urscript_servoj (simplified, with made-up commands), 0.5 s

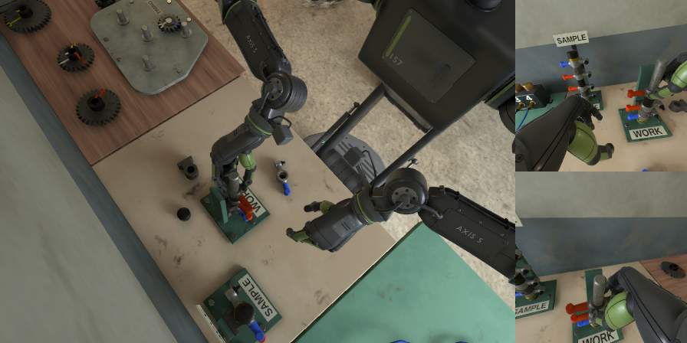R joints 94 31 -93 107 48 -77 126, 561 -48 159, 26 44 -86, 84 -54 -3, 14, tips 15 27 124, 15 66 125, 6 45 63, -10 43 56, -22 42 51. L joints 92 49 -94 123 48 -62 108, 492 90 137, 11 -47 -87, -98 -21 -1, 30, tips 15 -15 124, 15 -78 125, 6 -43 74, -10 -40 66, -21 -39 60. Torso joints 405. Camera 688 134 796, -27 -26 -93, -78 62 6
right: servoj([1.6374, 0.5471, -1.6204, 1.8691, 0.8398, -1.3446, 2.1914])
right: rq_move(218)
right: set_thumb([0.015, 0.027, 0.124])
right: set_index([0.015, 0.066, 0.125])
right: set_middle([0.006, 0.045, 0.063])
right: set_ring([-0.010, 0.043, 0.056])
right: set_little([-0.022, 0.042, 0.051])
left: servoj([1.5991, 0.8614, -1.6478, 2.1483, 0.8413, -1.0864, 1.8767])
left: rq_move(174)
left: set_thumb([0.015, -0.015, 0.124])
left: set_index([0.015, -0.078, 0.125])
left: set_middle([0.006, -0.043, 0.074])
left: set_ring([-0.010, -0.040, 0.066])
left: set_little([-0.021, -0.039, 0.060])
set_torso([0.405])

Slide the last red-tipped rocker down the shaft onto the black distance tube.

right: servoj([1.6337, 0.5475, -1.6210, 1.8688, 0.8357, -1.3434, 2.1931])
right: rq_move(188)
right: set_thumb([0.015, 0.019, 0.124])
right: set_index([0.015, 0.074, 0.125])
right: set_middle([0.006, 0.044, 0.068])
right: set_ring([-0.010, 0.041, 0.060])
right: set_little([-0.022, 0.040, 0.054])
left: rq_move(175)
left: set_thumb([0.015, -0.016, 0.124])
